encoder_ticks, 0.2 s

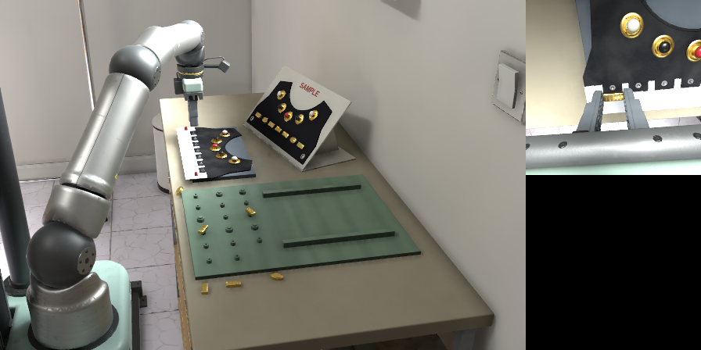R joints -56 44 15 57 -11 81 69, 326 579 55, 0 -1 -100, 1 -100 1, 25. Torso joints 320. Camera 214 -959 671, 17 87 -45, 98 -19 0
1408,2545,2223,2694,1923,2974,2833,25,320

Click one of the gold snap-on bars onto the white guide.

1407,2543,2222,2697,1923,2967,2837,0,320
